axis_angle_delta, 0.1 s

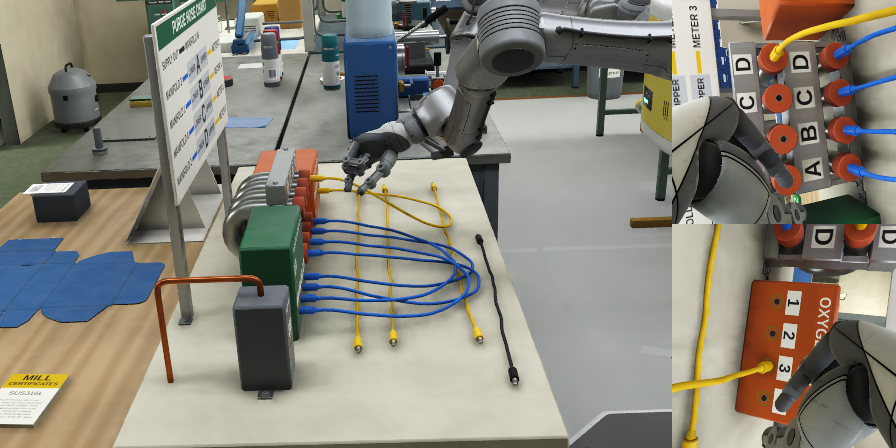R 728 -315 96, 49 -64 -60, 80 61 0, 7, tips 16 34 134, 17 67 135, 7 47 81, -11 43 71. L 730 61 174, 50 61 -62, -78 62 -1, 7, tips 16 -34 134, 17 -67 136, 7 -47 80, -10 -43 72. Base. Camera 702 1628 724, 4 -93 -37, -100 -2 -5

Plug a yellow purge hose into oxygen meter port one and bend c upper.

right position: 0.0 -0.8 -0.2; rotation: 0.02 -0.12 -0.99 5.5; thumb: 0.0 -0.1 0.0; index: 0.0 0.0 0.0; middle: 0.0 0.0 -0.1; ring: 0.0 0.0 -0.1
left position: 0.1 5.3 -1.0; rotation: 0.08 -0.05 1.00 5.7; gripper: 0.7; thumb: 0.0 0.1 0.0; index: 0.0 0.0 0.0; middle: 0.0 0.0 0.0; ring: 0.0 0.0 0.0
base: 0.0 0.0 0.0
